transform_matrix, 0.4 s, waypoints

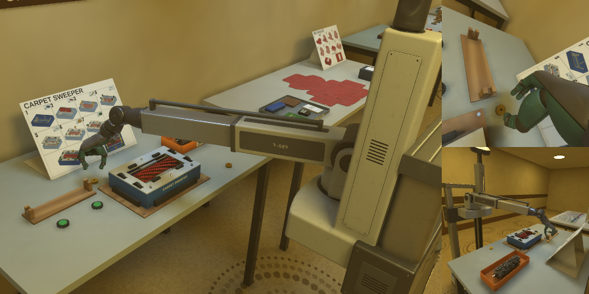R 872 297 68, -1 -1 -100, 76 65 -2, 40, tips 15 19 122, 24 74 123, 6 73 122, -9 31 78, -18 32 70. Base. Camera -285 1101 912, 52 -71 -48, -78 -62 8
matrix: -0.650 0.760 -0.012 0.872 0.760 0.650 -0.010 0.297 0.000 -0.016 -1.000 0.068; gripper: 0.040; thumb: 0.015 0.019 0.122; index: 0.024 0.074 0.123; middle: 0.006 0.073 0.122; ring: -0.009 0.031 0.078; little: -0.018 0.032 0.070
base: 0.000 0.000 0.000

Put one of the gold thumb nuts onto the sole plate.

matrix: -0.648 0.761 -0.010 0.872 0.761 0.648 -0.005 0.299 0.003 -0.011 -1.000 0.043; gripper: 0.038; thumb: 0.015 0.021 0.122; middle: 0.006 0.074 0.122; ring: -0.009 0.031 0.077; little: -0.017 0.033 0.070
